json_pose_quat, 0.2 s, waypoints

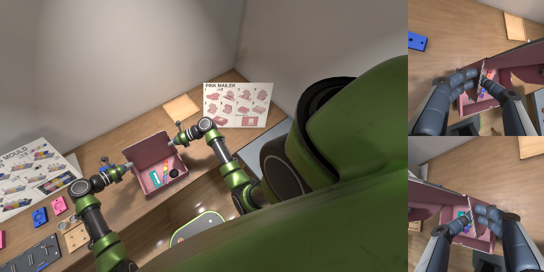R 532 -116 211, 46 38 -81, 14 -92 -36, 0, tips 0 -8 145, 12 6 144, -12 9 145. L 531 123 210, 45 -38 -80, -14 -92 36, 0, tips 0 8 145, 12 -6 144, -12 -9 145. Base. Camera 90 -34 1022, 42 -26 -87, -52 -85 0
{"right": {"position": [0.532, -0.116, 0.211], "rotation": [0.193, -0.950, -0.022, -0.245], "gripper": 0.000, "thumb": [0.000, -0.008, 0.145], "index": [0.012, 0.006, 0.144], "middle": [-0.012, 0.009, 0.145]}, "left": {"position": [0.531, 0.123, 0.210], "rotation": [0.194, 0.950, -0.026, 0.245], "gripper": 0.000, "thumb": [0.000, 0.008, 0.145], "index": [0.012, -0.006, 0.144], "middle": [-0.012, -0.009, 0.145]}, "base": [0.000, 0.000, 0.000]}

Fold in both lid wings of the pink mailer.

{"right": {"position": [0.530, -0.107, 0.208], "rotation": [0.220, -0.947, 0.068, -0.223], "thumb": [0.000, 0.013, 0.132], "index": [0.012, -0.010, 0.138], "middle": [-0.012, -0.009, 0.138]}, "left": {"position": [0.529, 0.114, 0.208], "rotation": [0.222, 0.947, 0.070, 0.222], "thumb": [0.000, -0.014, 0.131], "index": [0.012, 0.010, 0.137], "middle": [-0.012, 0.007, 0.138]}, "base": [0.000, 0.000, -0.001]}
